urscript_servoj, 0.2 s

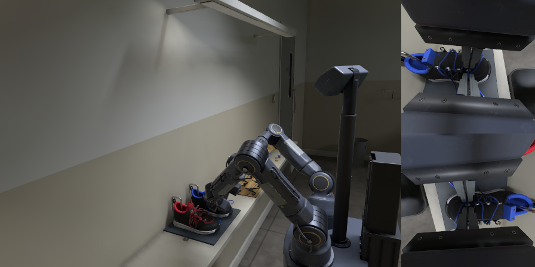R joints 2 50 54 99 -75 68 -12, 489 13 85, 35 4 -94, 94 0 35, 2. L joints 6 31 11 109 38 29 -130, 494 51 72, 25 -68 -69, -94 0 -34, 4. Torso joints 470. Base. Camera -37 1133 719, 48 -85 -23, -87 -48 -4
servoj([0.0429, 0.8779, 0.9416, 1.7237, -1.3073, 1.1948, -0.2054]) # right
rq_move(249) # right
servoj([0.1048, 0.5489, 0.1937, 1.8958, 0.6664, 0.5067, -2.2726]) # left
rq_move(247) # left
set_torso([0.470])
set_base([0.000, 0.000, 0.0000])

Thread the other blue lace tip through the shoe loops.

servoj([0.0442, 0.8783, 0.9430, 1.7225, -1.3049, 1.1945, -0.2072]) # right
rq_move(255) # right
servoj([0.1015, 0.5492, 0.1923, 1.8947, 0.6654, 0.5071, -2.2682]) # left
rq_move(212) # left
set_base([0.000, 0.000, -0.0001])
